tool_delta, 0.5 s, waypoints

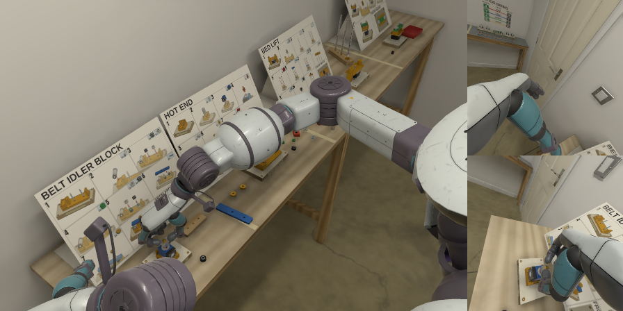R -188 931 717, 1 100 2, -95 2 -32, 6, tips 24 39 133, 27 77 135, 9 54 93. L -287 593 348, -42 61 67, 74 -19 64, 119, tips 21 14 152, 30 -130 154, 6 -130 154. Base. Camera 1017, 0 65 76, 100 0 0

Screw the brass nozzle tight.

R501502498498502425501t500500500i500500500m499500500 L500500500 B500500500
